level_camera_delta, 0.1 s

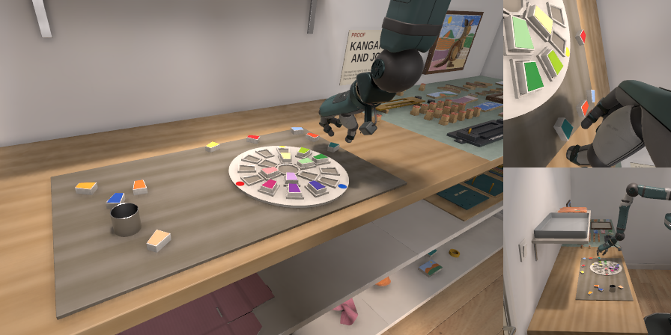R 217 268 666, 34 85 41, -75 -3 66, 17, tips 15 25 125, 15 69 126, 7 43 74. Base. Camera 318, 2 48 88, 100 -4 0

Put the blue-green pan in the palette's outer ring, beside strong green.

R500507500511490491499t500500500i500500500m500500500 B500500500
